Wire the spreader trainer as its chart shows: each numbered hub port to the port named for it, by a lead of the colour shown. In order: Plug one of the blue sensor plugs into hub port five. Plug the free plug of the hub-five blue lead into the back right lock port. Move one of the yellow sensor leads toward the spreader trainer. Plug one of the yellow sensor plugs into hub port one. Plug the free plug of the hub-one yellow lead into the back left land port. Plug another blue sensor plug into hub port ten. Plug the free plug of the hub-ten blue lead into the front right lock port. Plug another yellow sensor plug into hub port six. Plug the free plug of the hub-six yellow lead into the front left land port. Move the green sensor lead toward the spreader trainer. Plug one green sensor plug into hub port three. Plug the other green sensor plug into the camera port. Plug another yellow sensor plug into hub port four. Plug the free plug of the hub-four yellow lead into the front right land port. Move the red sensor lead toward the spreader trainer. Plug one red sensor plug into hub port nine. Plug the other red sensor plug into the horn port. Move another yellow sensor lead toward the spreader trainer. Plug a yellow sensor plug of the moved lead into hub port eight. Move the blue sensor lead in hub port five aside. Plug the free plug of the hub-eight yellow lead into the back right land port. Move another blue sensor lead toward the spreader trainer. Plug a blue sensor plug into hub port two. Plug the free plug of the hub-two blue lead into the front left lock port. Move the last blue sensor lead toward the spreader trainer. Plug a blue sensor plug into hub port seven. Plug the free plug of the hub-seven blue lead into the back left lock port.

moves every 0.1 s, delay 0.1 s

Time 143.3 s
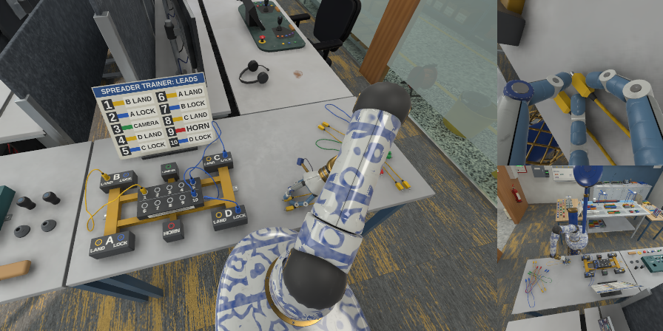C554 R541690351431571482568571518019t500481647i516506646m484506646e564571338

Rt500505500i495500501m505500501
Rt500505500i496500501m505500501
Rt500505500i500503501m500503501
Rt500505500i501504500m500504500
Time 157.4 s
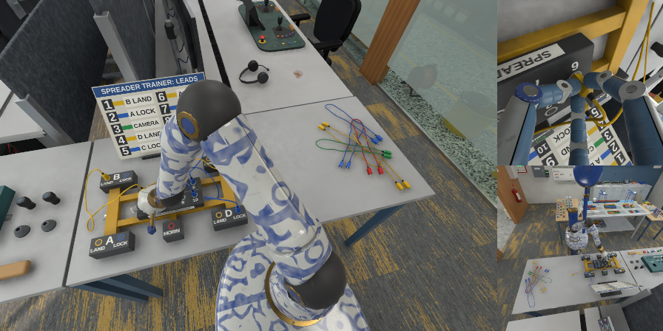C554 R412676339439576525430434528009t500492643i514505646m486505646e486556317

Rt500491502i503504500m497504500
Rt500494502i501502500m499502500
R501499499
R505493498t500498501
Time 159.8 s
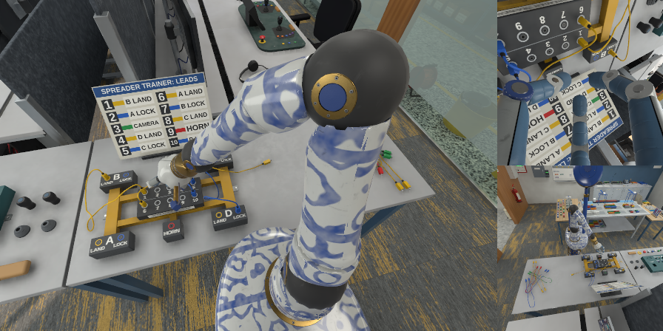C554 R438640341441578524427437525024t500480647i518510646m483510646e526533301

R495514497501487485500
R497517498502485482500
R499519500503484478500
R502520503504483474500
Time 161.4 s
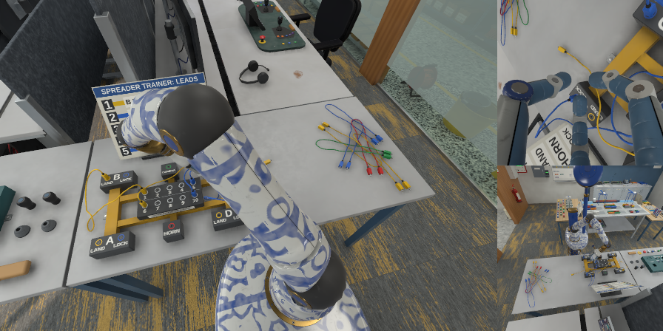C554 R474643361566572522431569478024t500480647i518510646m483510646e484550306

hold
hold
hold
R505510502
R510521503
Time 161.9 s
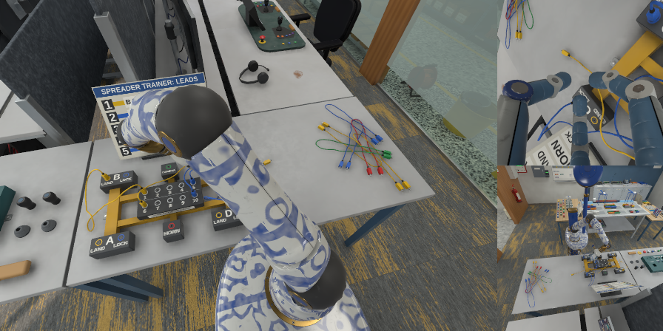C554 R474642361567571521433571478024t500480647i518510646m483510646e483551306

R511524504501500500500
R510521503
R506512501
hold
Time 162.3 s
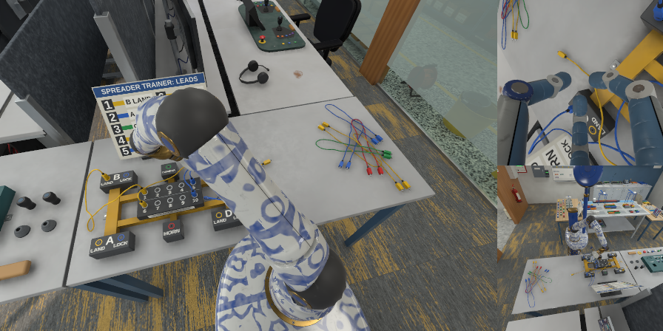C554 R479651363568570522433571479024t500480647i518510646m483510646e482554309

hold
hold
hold
R509501507500498500500
R518503516500497500500
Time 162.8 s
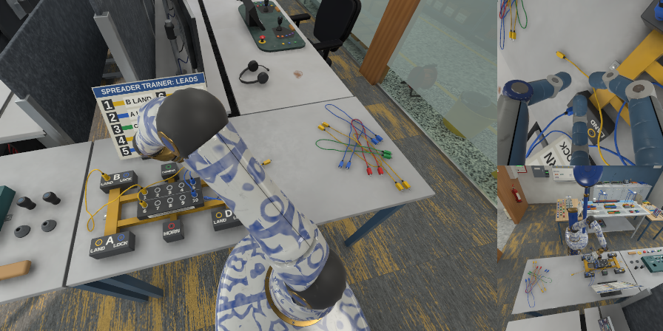C554 R479652363567571522433571479024t500480647i518510646m483510646e482554309

R527504524500496500500
R534505529500495500500
R537505531500494500500
R537505532500494500500
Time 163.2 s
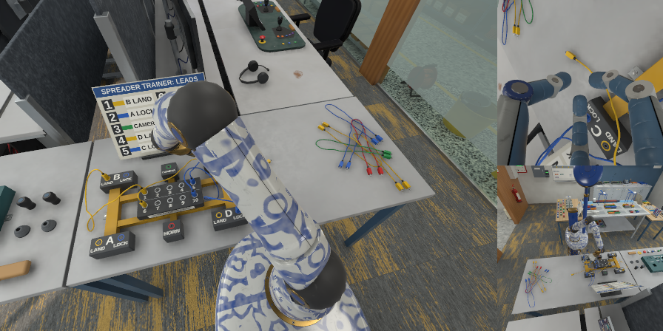C554 R490654372566570525434571475024t500480647i518510646m483510646e486553313

R538507532500494500500
R536511531500494500500
R529522525501495500500
R520535517501496501500
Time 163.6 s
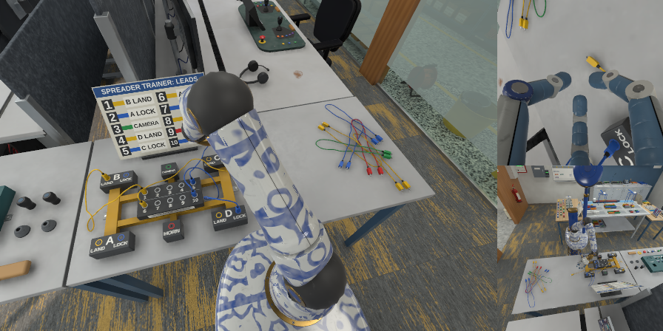C554 R506658386564570530437571469024t500480647i518510646m483510646e491554319

R510543508
R503543502
R500536500
R499527500
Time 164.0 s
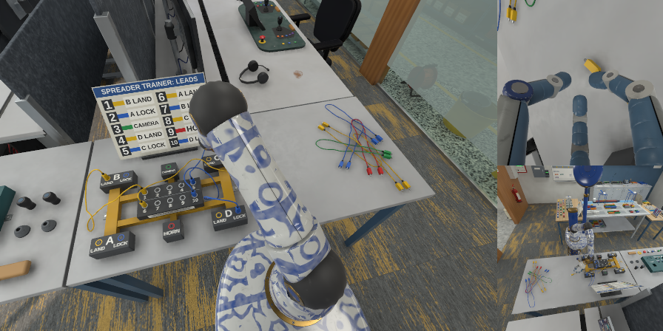C554 R511675391563571532438571467024t500480647i518510646m483510646e487564326

R500514499500499500500
hold
R500500500
hold
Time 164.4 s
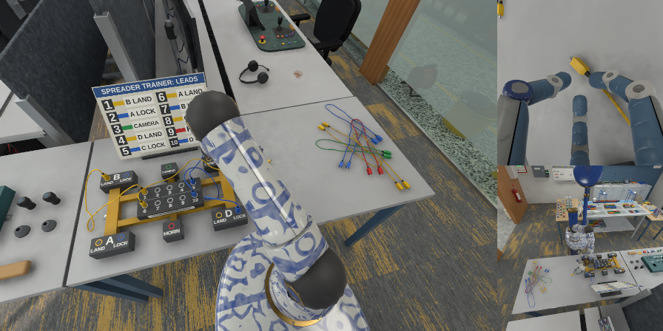C554 R511682391563570533438571467024t500480647i518510646m483510646e485569328

R501501500
R507503503
R514507507
R516509509
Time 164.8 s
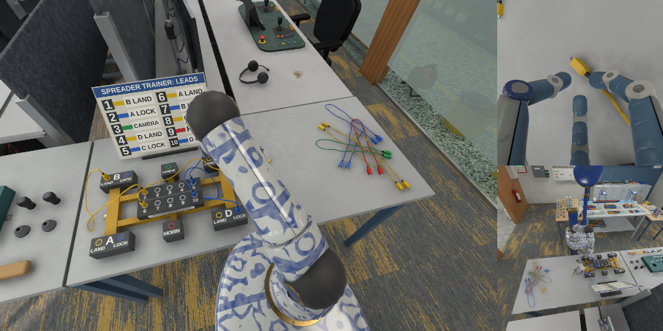C554 R512682391563570533438571467024t500480647i518510646m483510646e485569329

R515510508
R511511506
R507511504
R505510502
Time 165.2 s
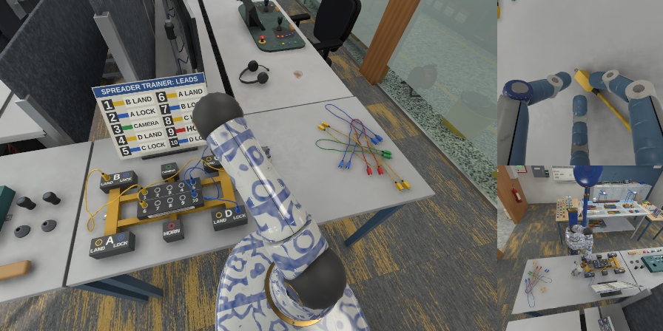C554 R518687394563571533438571467024t500480647i518510646m483510646e486573333

R503509501
R501506500500500501500
Rm499503501
Ri500505502m499505502
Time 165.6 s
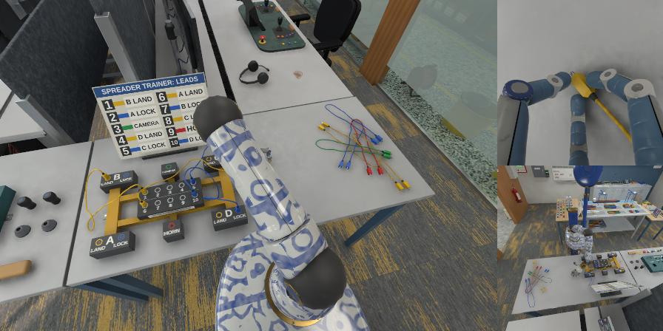C554 R520690395562571533437571467021t500480647i517506645m483506645e486576334

Ri500506502m499506502
Rt500503500i499504502m501504502
Rt500505500i496502502m504502502
Rt500506500i496502501m504501501
Rt500506500i495501501m505501501
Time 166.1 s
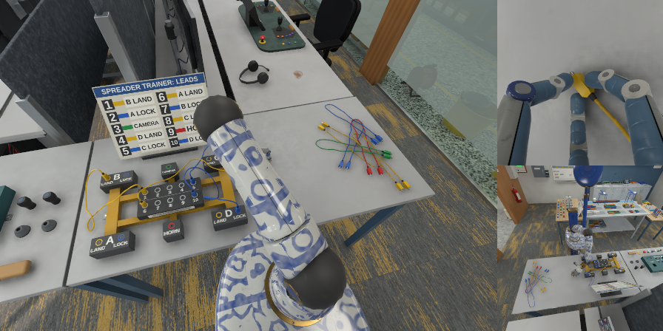C554 R520690395562571533437570467016t500483647i515505646m485505646e486575334

Rt500506500i495501501m505501501
Rt500506500i500504501m500503501
Rt500503498i495501498m505501498
Rt500507495i490498494m511497494
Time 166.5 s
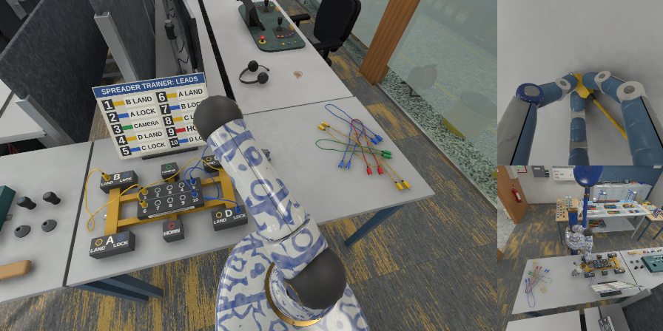C554 R520690395562571533437570467010t500488648i513504647m487504647e486575334

Rt500511493i484494491m516494491
hold
R500500500
R500493500
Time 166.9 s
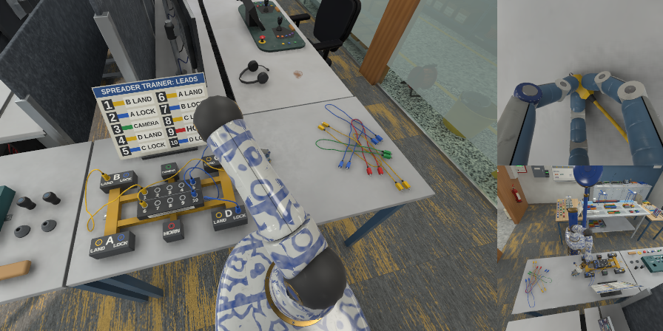C554 R520690395562571533437571467008t500490646i512504645m488503645e486576334

R500485500t500509495
R500480499t500506497i484495492m516494491
R500480500
R500480500t500504498i483494491
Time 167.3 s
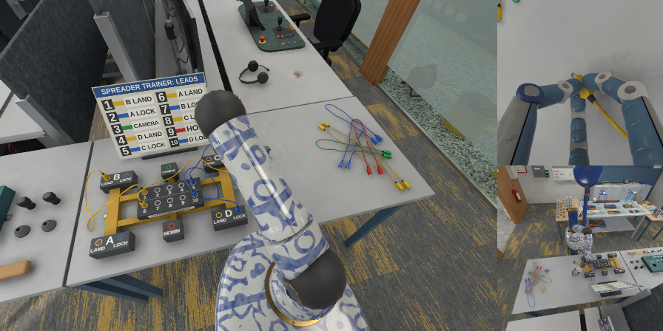C554 R520684395562571533437570467005t500493644i512504646m488504646e487571332

R501483500
R500490500
R500496500t500504498i483495491m517495491
hold
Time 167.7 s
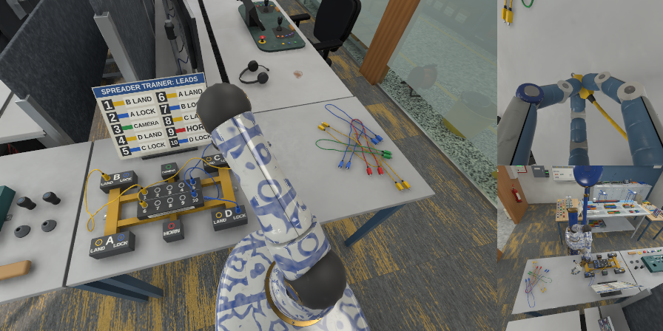C554 R520678395562571533437570467005t500493644i512504646m488504646e490566330

R500500500
R498499500m518495490
R491490496499500502500t500503498
R483479491497501506500t500503499i483496491
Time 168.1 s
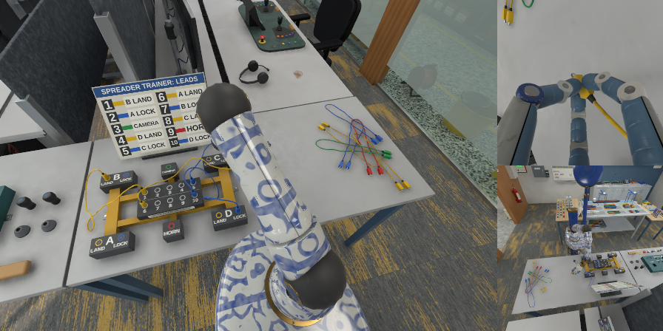C554 R519678395562571533437570467005t500493644i512504646m488504646e490566330

R475469487495501509500m517496491
R470464485494500510500
R467461483494500511500
R466460483494501511500
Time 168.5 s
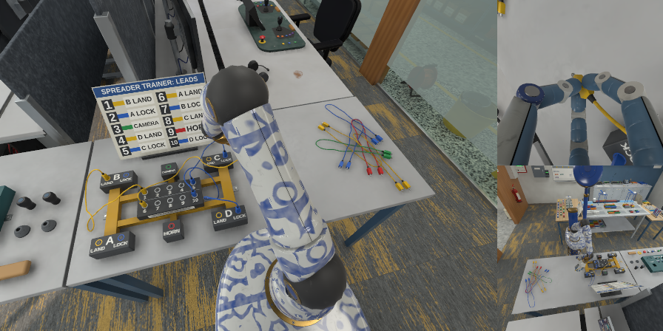C554 R507665389552581528429559463005t500493644i512504646m488504646e496555324

R466460483493501511500
R466461482493500511500t500502499i482497491
R466461481493500511500m518496490
R466461480494501511500
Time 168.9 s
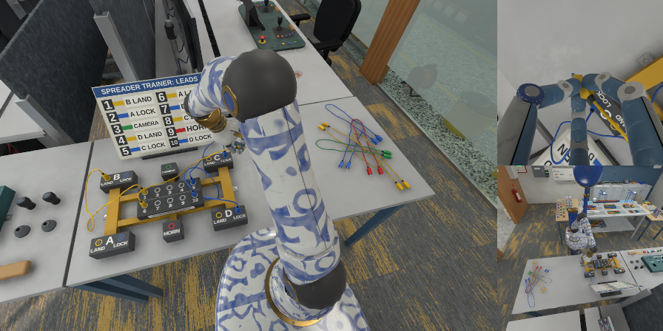C554 R492648381538590520420544458006t500493644i512505646m488504646e504544315

R466462479494501511500m518497490
R466463478493500511500i482496490
R466463478493500511500
R466464478494500511500
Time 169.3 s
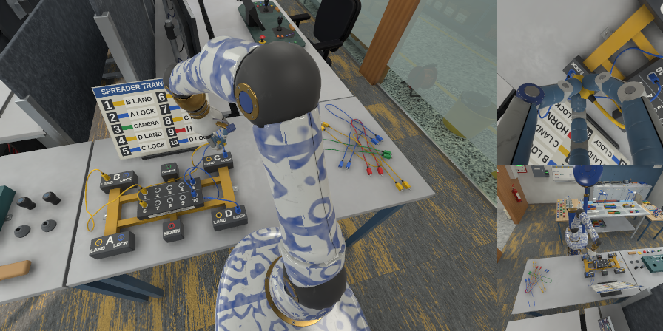C554 R477632372524596513414527456006t500493644i512505646m489505646e509538308

R466464477494500510500t500501500
R466464476494500510500
R465465476493500511500
R464466476493500511500m519497490
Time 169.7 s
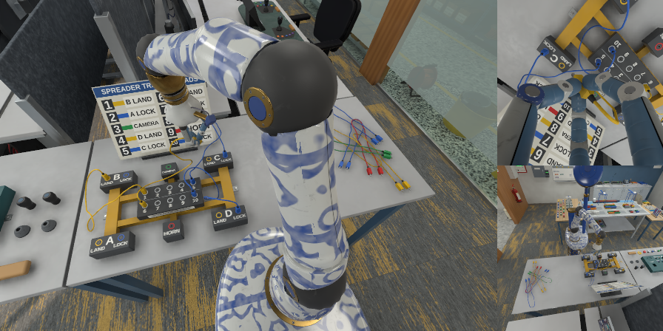C554 R462617362509599505412510454006t500493645i512505646m488505646e511535302

R462469477494500511500i481497490
R460472477494500512500
R458475476493500512500
R456478477493500512500
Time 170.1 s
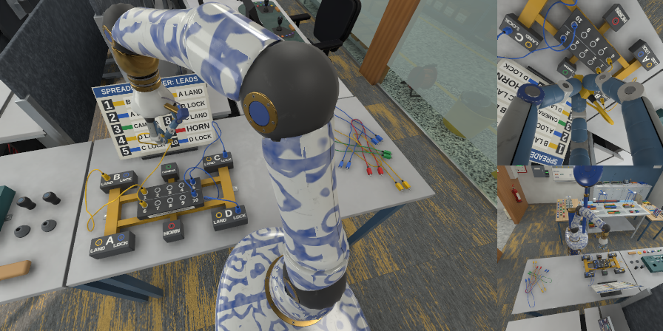C554 R445604351493600497411492454006t500493645i512505646m489505646e511535300

R454482477493500512500
R453485478493500513500
R452488479493500513500i481497489
R451492479493500513500
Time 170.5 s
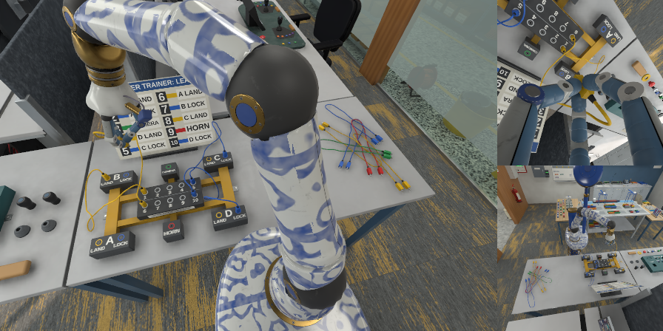C554 R425596342476596487415473456006t500493645i512505646m489505646e507536302

R450496479493500513500
R450498478493500513500
R451502478494501513500
R451505478494501513500
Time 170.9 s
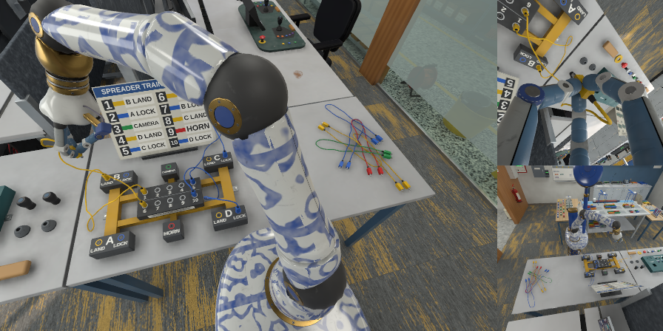C554 R403595332460589478421454459006t500493645i512505646m489505646e500540305

R452508476494501513500
R453511476494500512500
R454515474494500512500
R455518474494501512500
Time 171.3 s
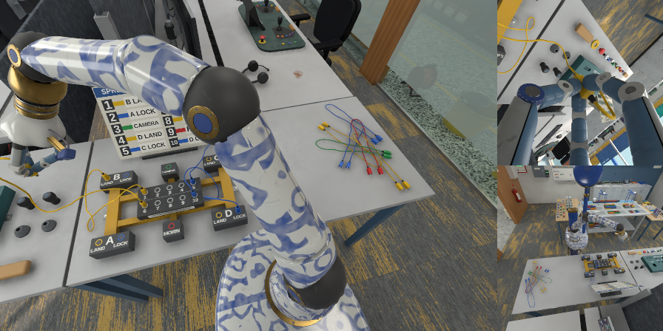C554 R382598322446579471430439464006t500493645i512505646m489505646e492546308

R457521473494501511500
R458523473495501511500e479518503
R460526474495501511500e479520503
R464529474495501510500
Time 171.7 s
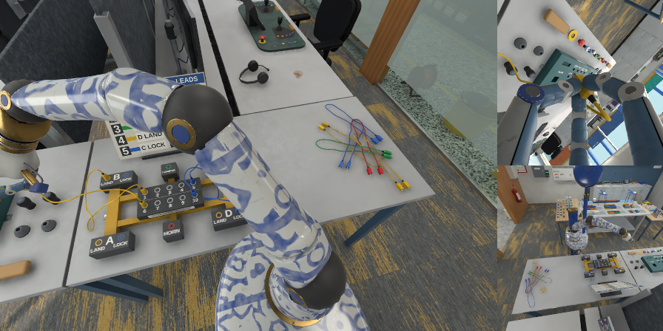C554 R364607310434567465440426469006t500493645i512505646m489505646e483553310

R476537479497501507500m519497489
R492544485499502503500
R514543495501503498500
R531540505503503494500
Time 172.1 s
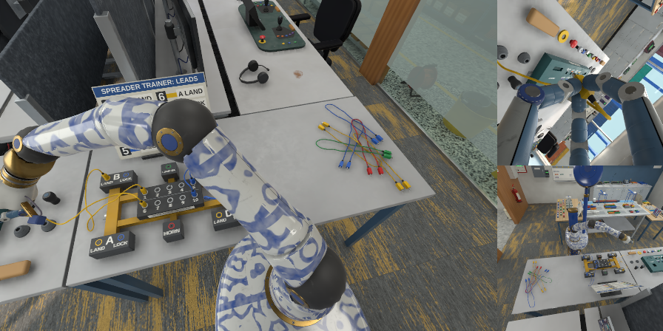C554 R356623301430561464445421473006t500493645i512505646m488505646e477561312

R538536510504502492500
R539536511505502490500
R538536511505502490500
R536535510505502491500i481496490
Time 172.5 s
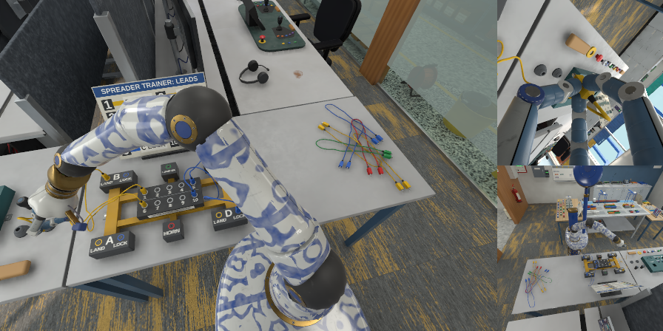C554 R372639306436571471435430471006t500493645i512505645m488505646e483557315

R528537508504502493500
R518538505502501495500
R509537503501501497500
R504535502
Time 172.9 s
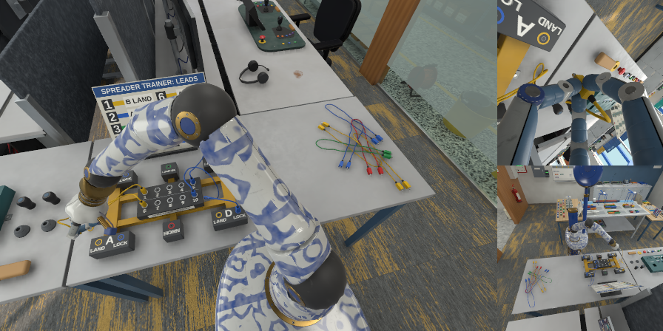C554 R383656309442577475429437469006t500493645i512505646m488505646e484557317

R501531500
R500527500
R500516500
hold
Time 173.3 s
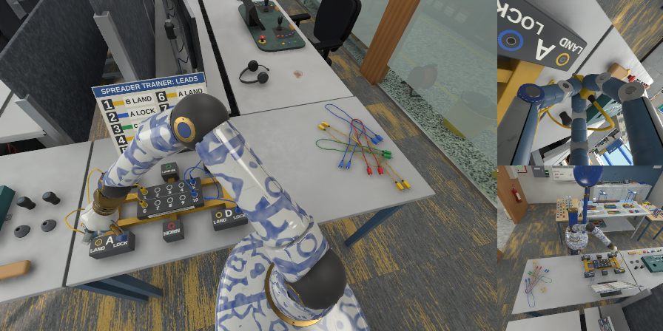C554 R383668309442578476428437470006t500493645i512505646m488505646e481565322

hold
hold
hold
hold
R500504500
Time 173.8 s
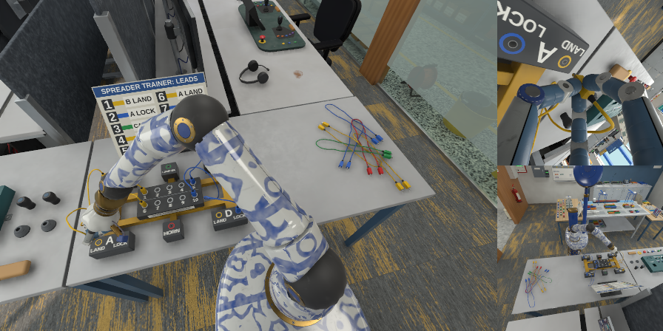C554 R383668309442578476428437470006t500493645i512505646m488505646e480566322

R500509499501500499500
R500511499
R500510499501500499500
R500508500
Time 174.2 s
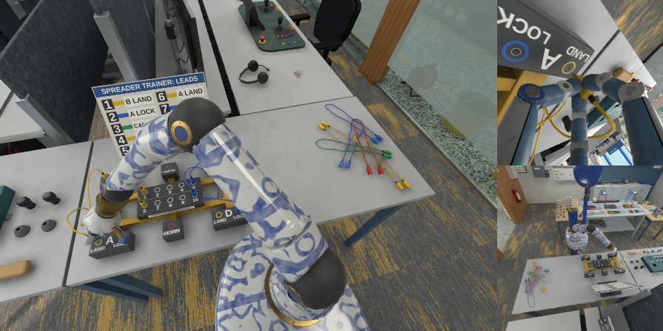C554 R383672309443579477428438469006t500493645i512505646m489505645e479568322

R500507500
R500507499
R501506500
R500505500
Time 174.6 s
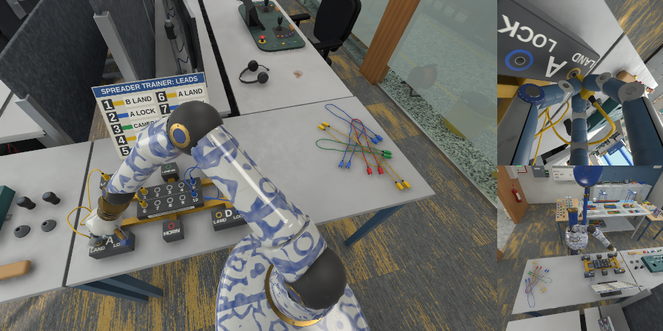C554 R383675309443579477428439469005t500494644i512506646m488505646e478570323

Ri481495489
hold
hold
R500504500t500504498i474491483m527492483
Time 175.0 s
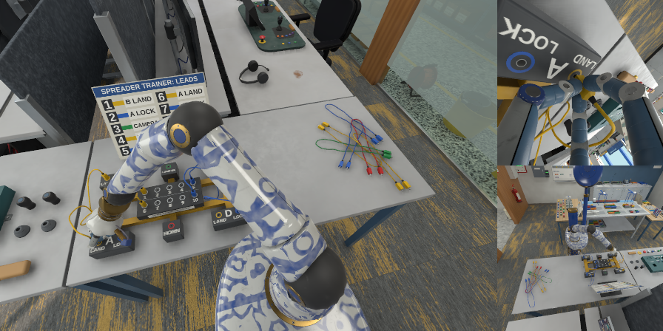C554 R383675309443579477428438469005t500494644i511506645m488506645e477571323

R500506500t500506497i472489481m529491481
R500508500i472489480m529491480
R500509500t500504498i473490482m528492482
R500509500
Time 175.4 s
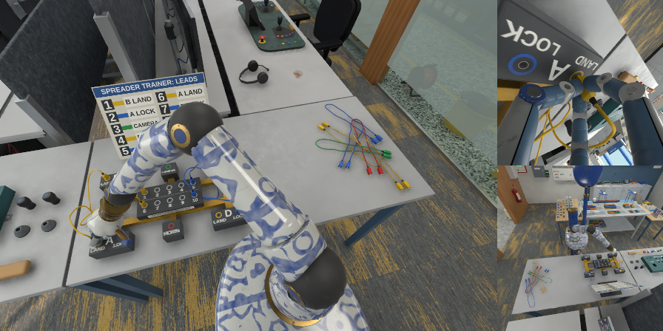C554 R383676309443579477428438469004t500495643i511506645m489506645e477571324

R499510500
R499508500
Rt500503499
R499507500t500502499m528492481
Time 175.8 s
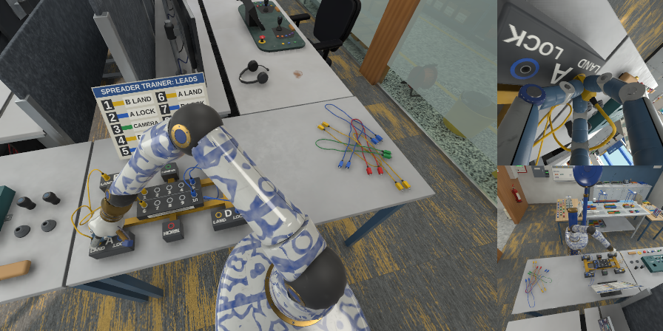C554 R383677309442578477428438469004t500496643i511507645m489506645e477572325

Rt500510493i478487485m522487485
R499506500
R499504500
R499502500t500509494m523488485
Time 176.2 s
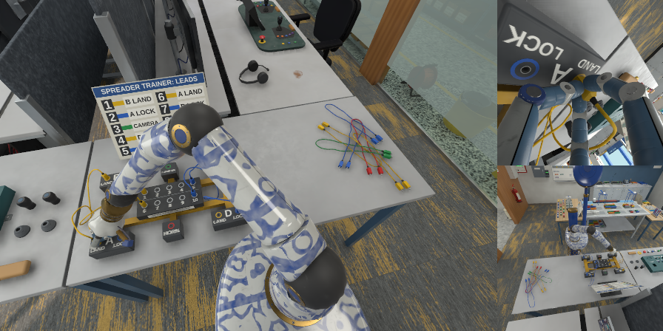C554 R383677309443579477428438469004t500496642i512506645m489505645e477572325

R499499500i477488485m523489485
R499498500i477489485
R499498500
hold
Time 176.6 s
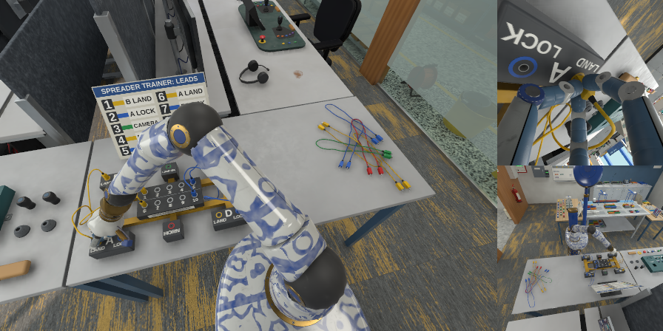C554 R383677309443579477428439469004t500495643i512504645m489504645e477571324

hold
Rt500506497i488495494m512496494
Rt500501500i499500500m501500500
Rt500499500i501501500m499500500
Rt500499499m499501499
Rt500498499i501501499m499501499
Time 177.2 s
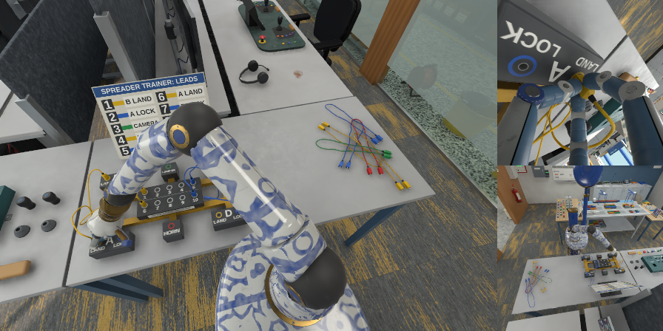C554 R383677309443579477427439469008t500493644i514505646m487504646e477571323

Rt500498500i501501500m498502500
Rt500491502i504504500m496504501
Rt500490503i504506501m497504501
Ri503504501
Ri500501501
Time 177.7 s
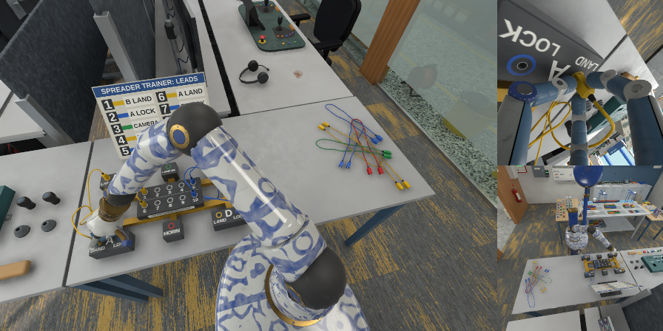C554 R383677309443579477428439469019t500485645i517508646m484508646e477571323

R503497501t500496501m499501500
R508492503t500495502i499500500
R511487504
R511485505t500499501
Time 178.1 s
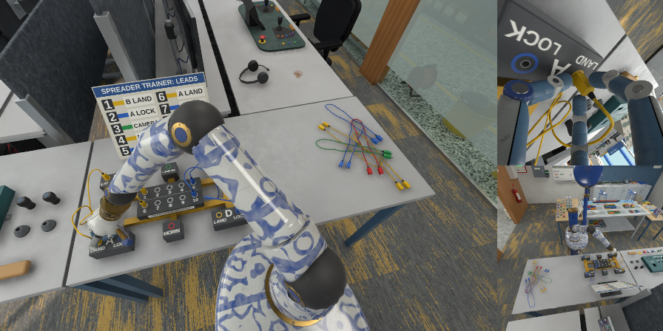C554 R384675309443579477428439469023t500481646i518510647m483509646e479570324

R510480505t500501500
R510471505
R510462504e516471486
R508457504
